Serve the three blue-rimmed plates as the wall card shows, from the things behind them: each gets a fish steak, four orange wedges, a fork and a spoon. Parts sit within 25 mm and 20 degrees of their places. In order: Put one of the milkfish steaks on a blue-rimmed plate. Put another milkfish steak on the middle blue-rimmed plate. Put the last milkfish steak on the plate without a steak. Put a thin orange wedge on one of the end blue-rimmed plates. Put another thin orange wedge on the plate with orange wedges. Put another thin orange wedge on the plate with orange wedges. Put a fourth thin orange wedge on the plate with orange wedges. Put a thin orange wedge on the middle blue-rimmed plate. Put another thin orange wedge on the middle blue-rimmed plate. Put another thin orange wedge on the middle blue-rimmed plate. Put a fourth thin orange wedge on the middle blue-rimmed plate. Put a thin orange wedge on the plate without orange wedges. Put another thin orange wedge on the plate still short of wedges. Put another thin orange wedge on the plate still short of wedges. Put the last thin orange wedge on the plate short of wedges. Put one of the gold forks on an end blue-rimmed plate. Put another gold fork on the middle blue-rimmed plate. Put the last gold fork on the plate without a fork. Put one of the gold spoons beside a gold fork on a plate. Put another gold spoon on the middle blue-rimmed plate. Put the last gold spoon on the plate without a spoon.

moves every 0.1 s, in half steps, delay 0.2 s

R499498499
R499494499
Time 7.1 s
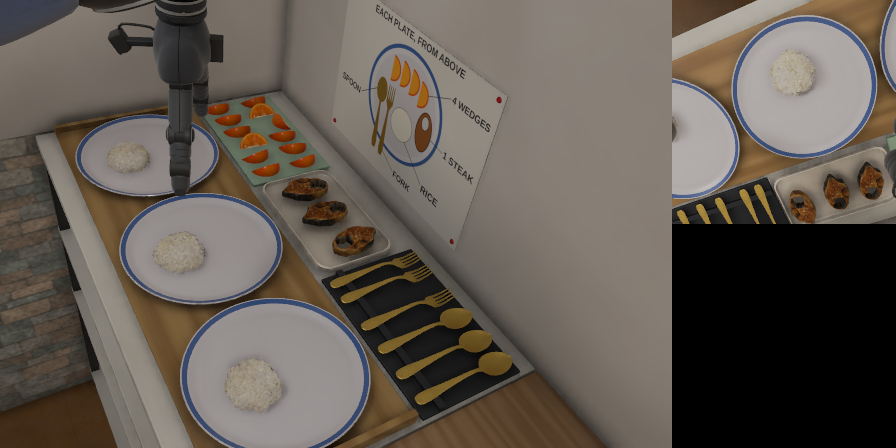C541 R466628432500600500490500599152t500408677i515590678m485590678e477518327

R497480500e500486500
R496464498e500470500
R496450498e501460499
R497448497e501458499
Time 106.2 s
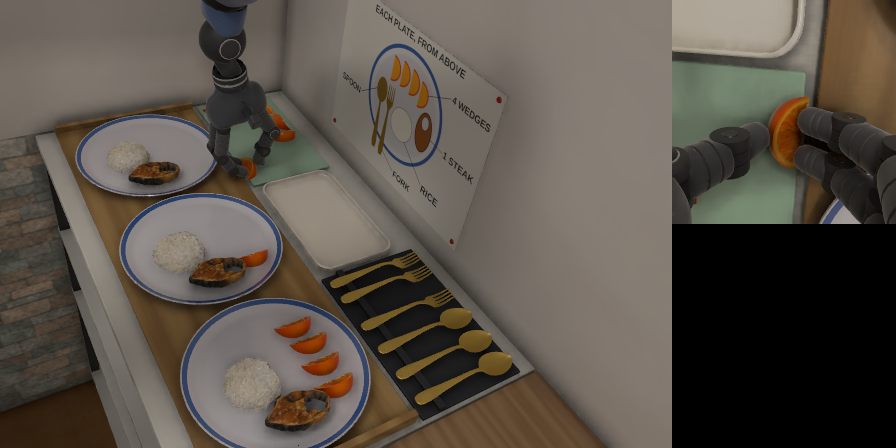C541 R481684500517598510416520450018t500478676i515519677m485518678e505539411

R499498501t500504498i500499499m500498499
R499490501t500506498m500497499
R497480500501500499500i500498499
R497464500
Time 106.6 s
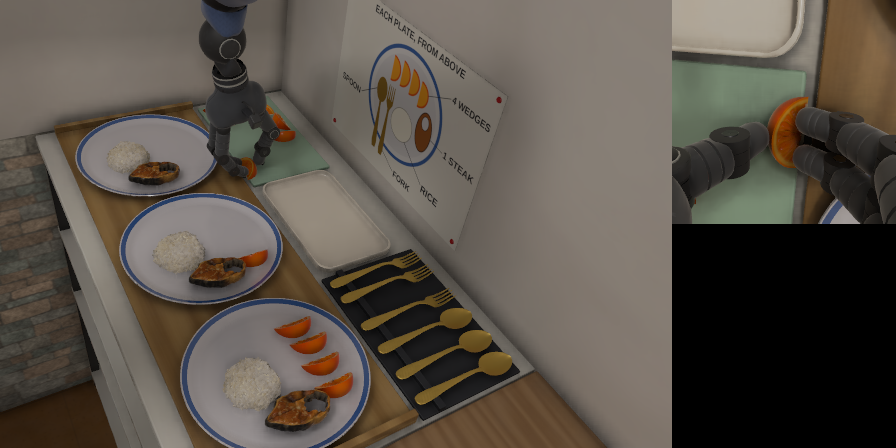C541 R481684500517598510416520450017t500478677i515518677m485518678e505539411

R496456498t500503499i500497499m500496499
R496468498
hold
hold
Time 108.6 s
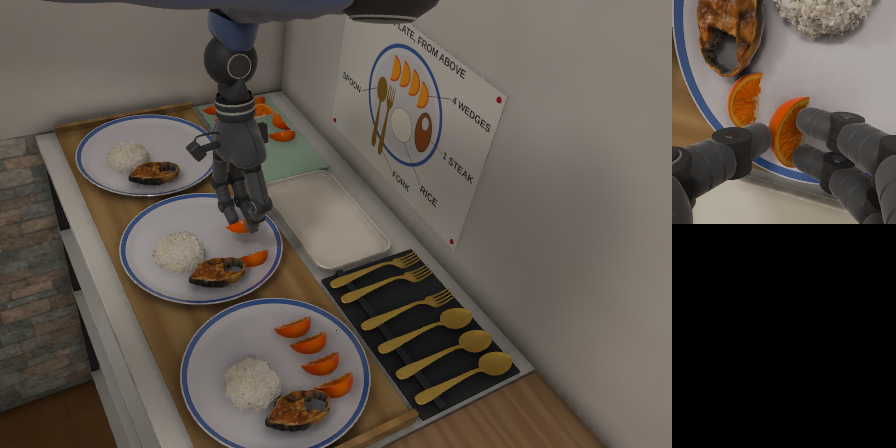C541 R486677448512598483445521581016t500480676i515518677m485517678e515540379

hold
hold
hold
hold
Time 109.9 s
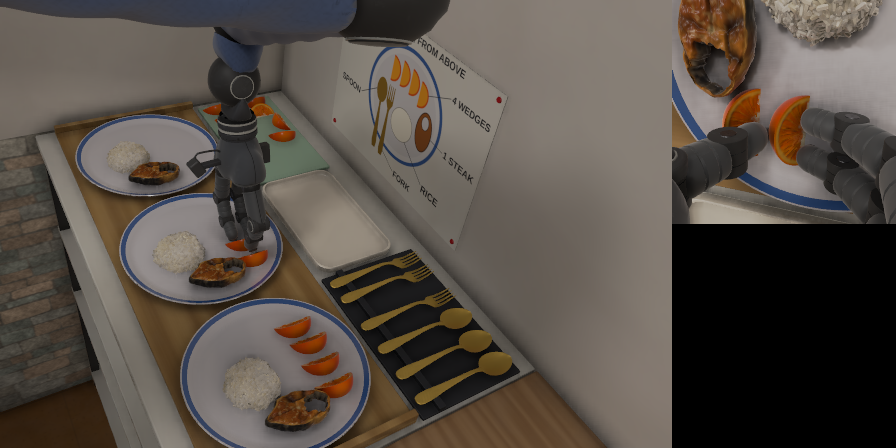C541 R486682446511598482450521584023t500476676i515522678m485521678e516543378

R499456514t500499500
R504448548500502500500e495470530
R508452585503504500500t500499500
R513468614503506500500e477460590
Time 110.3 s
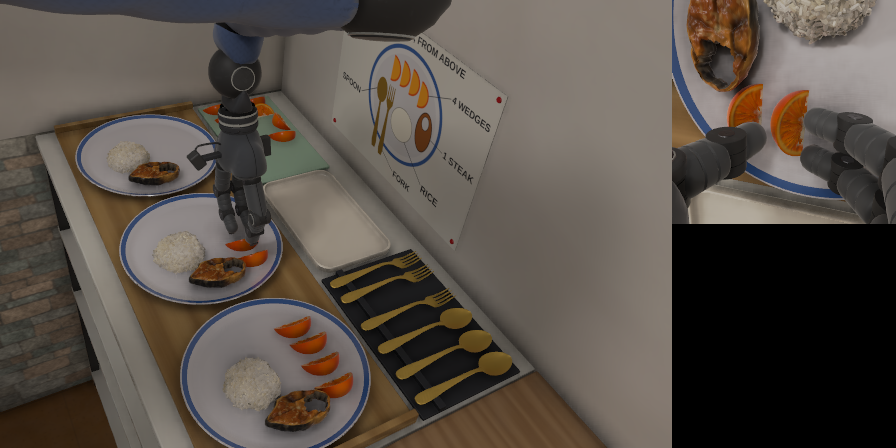C541 R486678448511598482450521584026t500475676i515524678m485524678e516541378

R515484628504508502500e468472603
R516492635504508502500e468498598
R513496632506508503500e462514592
R516496632507508502500
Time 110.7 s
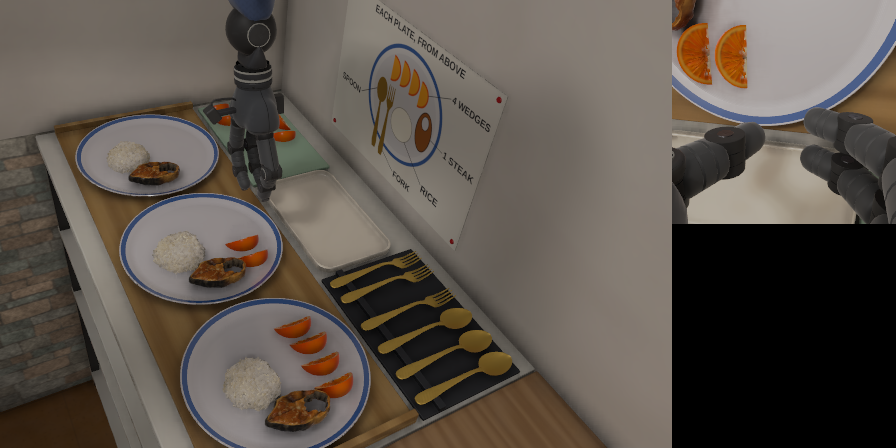C541 R489671471509598484453518586027t500474676i515524678m485524678e511533396

R516496632506508500500
R515498631506506500500e448522597
R512502628508506500500e443522594
R511506615507508499500
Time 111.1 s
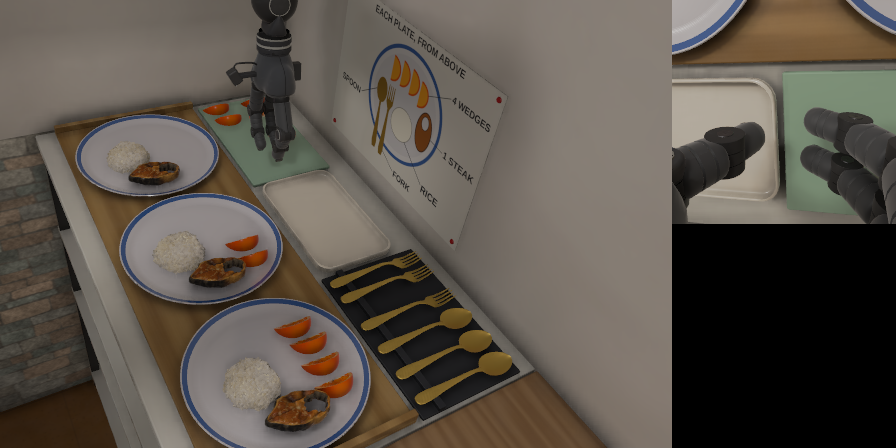C541 R494671500505599486458515590027t500474676i515524678m485524678e502536417

R512514598506506500500
R506532563504504499500
R503532533
R500520508
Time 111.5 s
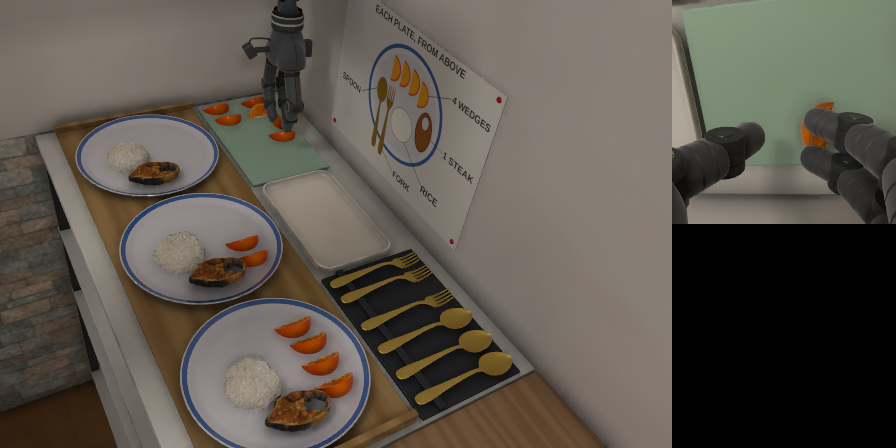C541 R497673526503599489463512592027t500474676i515524678m485524678e489542437

hold
hold
hold
R497512500t500504500i500496500m500496500
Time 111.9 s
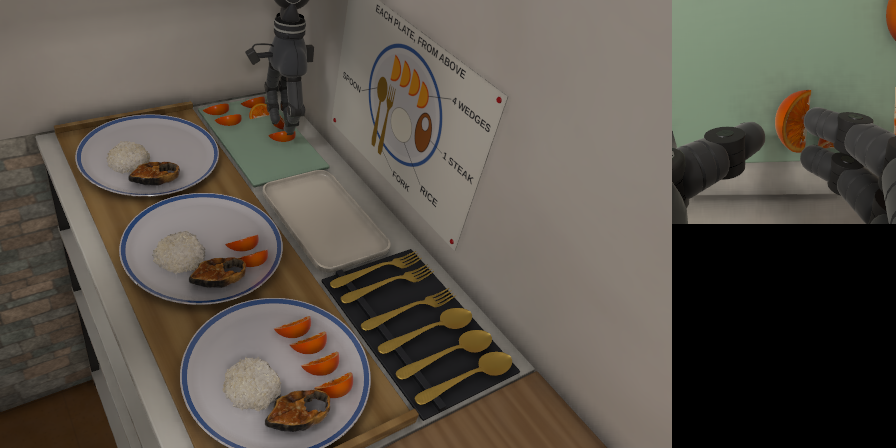C541 R498678530504599490464511593027t500474676i515524678m485524678e485546440

R497526500m500495500
R497526500t500504500i500496500m500495500
R497516500t500504500i500496500m500495500
R497508497t500504500i500496500m500495500
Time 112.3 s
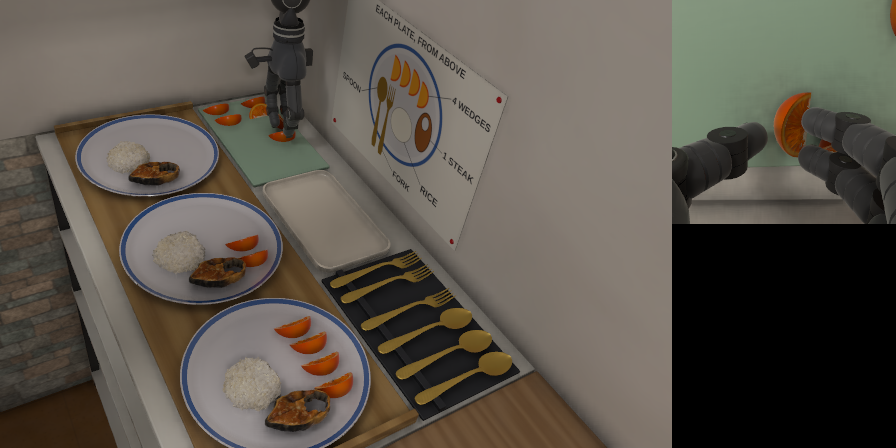C541 R497681530504599490464511593022t500477676i515521678m485521678e485548441

R497500497t500504500i500496500m500495500
Rt500499500i500495500m500501500
R497496497501498501500t500502499i500499500m500498499
R495498491501492501500t500503499i500499499m500498499
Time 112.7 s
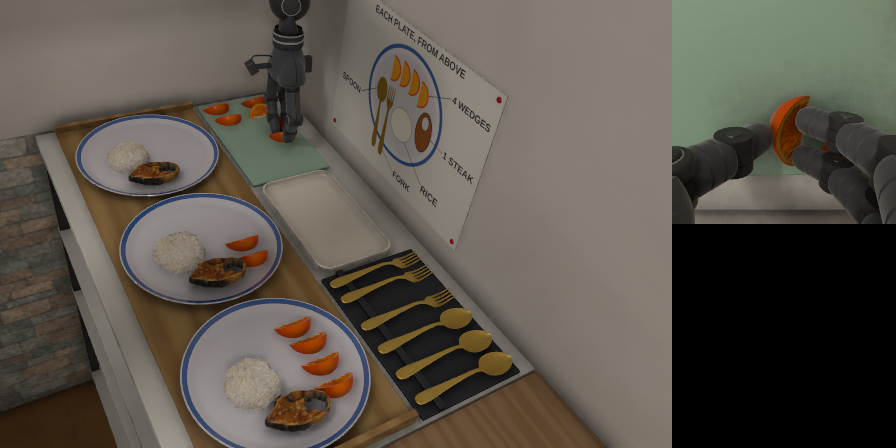C541 R497684531504599490464510593014t500481677i515517678m485517679e484550441

R489498483500484500500
R483498472499468499500e509484489
R480498464500452500500e518476481
R478498458500436500500e522474474
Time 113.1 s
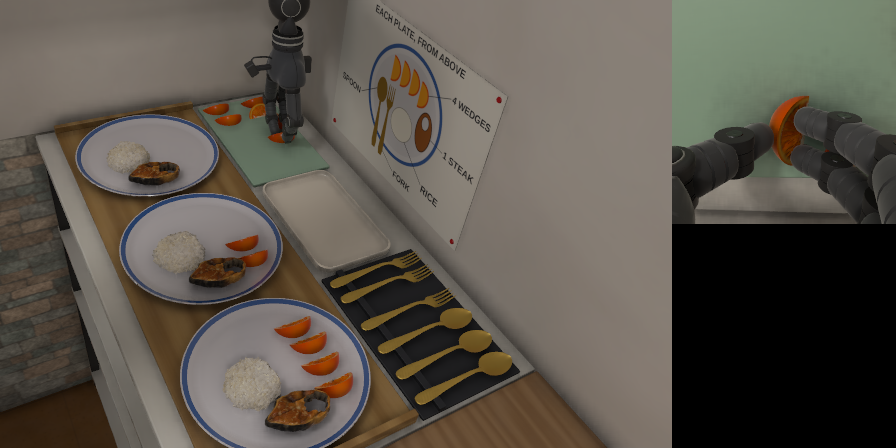C541 R497683529504600491458510590013t500481676i515516678m485516678e486549439

R479498457500426500500e522472477
R478498458497424500500e515472481
R479498460497422500500e513470482
R477498461500422500500
